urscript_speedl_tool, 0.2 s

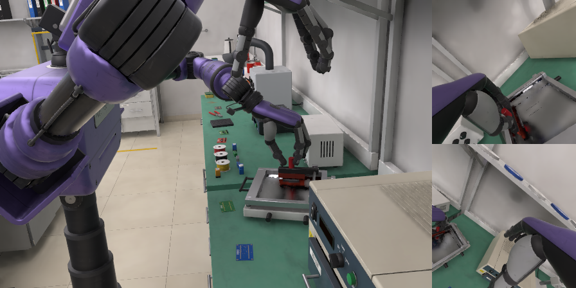R 141 144 962, 0 100 0, 100 0 5, 168, tips 26 -19 216, 37 182 218, 7 183 219, -22 184 213, -49 181 180. L 242 555 1367, 17 98 -5, -95 18 27, 22, tips 27 -53 217, 37 -101 220, 7 -102 219, -22 -97 213, -48 -101 191. Camera 1538, -2 33 94, 100 7 0

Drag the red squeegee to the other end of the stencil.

speedl(in_tool([0.000, 0.000, 0.000, 0.00, 0.00, 0.00]), a=5) # right
rq_move(0) # right
set_thumb([0.000, 0.000, 0.000]) # right
set_index([0.000, 0.000, 0.000]) # right
set_middle([0.000, 0.000, 0.000]) # right
set_ring([0.000, 0.000, 0.000]) # right
set_little([0.000, 0.000, 0.000]) # right
speedl(in_tool([0.000, 0.000, 0.000, 0.00, 0.00, 0.00]), a=5) # left
rq_move(224) # left
set_thumb([0.000, 0.000, 0.000]) # left
set_index([0.000, -0.024, 0.000]) # left
set_middle([0.000, 0.010, -0.001]) # left
set_ring([0.000, 0.016, 0.000]) # left
set_little([0.000, 0.016, 0.000]) # left
